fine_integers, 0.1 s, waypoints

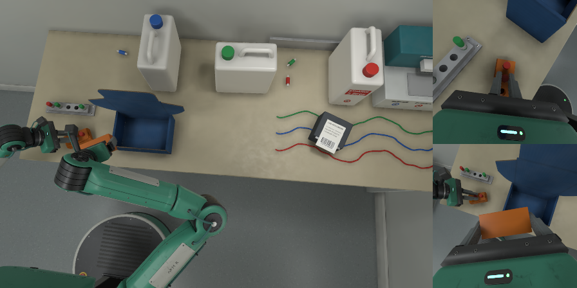R 557 -115 1082, 43 24 -87, 50 -86 1, 99. L 615 96 870, 28 -50 -82, -86 -50 1, 15. Base. Camera 454 -518 1883, 20 4 -98, 13 -99 -2
55670,-11494,108164,-28219,-7659,-7448,9939,61495,9576,86967,23699,-13569,7388,1530,0,0,0

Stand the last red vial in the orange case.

55694,-11466,108193,-28217,-7658,-7450,8500,61474,9655,86875,23651,-13558,7390,2930,-6,55,3
